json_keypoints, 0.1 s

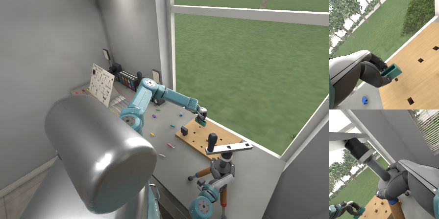R 421 228 233, 8 99 -9, 100 -9 -3, 35, tips 16 21 123, 24 74 124, 6 67 124. L 417 627 93, 0 -1 -100, -71 -70 1, 15, tips 15 -31 124, 24 -61 125, 7 -62 125. Base. Camera 215 -142 863, -4 76 -65, 100 0 -6
{"right": {"points": [411.2, 109.2, 243.6, 393.9, 230.6, 233.7, 448.4, 225.9, 232.2], "thumb": [15.8, 21.1, 123.3], "index": [23.8, 74.2, 124.3], "middle": [6.4, 67.4, 124.1]}, "left": {"points": [417.8, 627.6, 213.0, 405.0, 614.6, 93.1, 429.9, 639.1, 92.9], "thumb": [15.1, -31.2, 124.2], "index": [23.8, -60.7, 125.3], "middle": [6.5, -61.6, 125.0]}, "base": [0.0, 0.0, 0.000]}

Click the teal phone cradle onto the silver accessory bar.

{"right": {"points": [411.2, 109.2, 243.0, 401.2, 230.0, 232.7, 441.3, 226.5, 231.9], "thumb": [13.9, 34.0, 121.3], "index": [23.5, 65.4, 123.3], "middle": [6.5, 63.3, 122.3]}, "left": {"points": [418.5, 616.2, 225.7, 411.0, 609.3, 105.7, 426.3, 622.2, 105.7], "thumb": [16.8, -46.6, 119.5], "index": [22.3, -52.8, 122.7], "middle": [6.3, -54.3, 122.2]}, "base": [-0.2, 0.2, 0.000]}
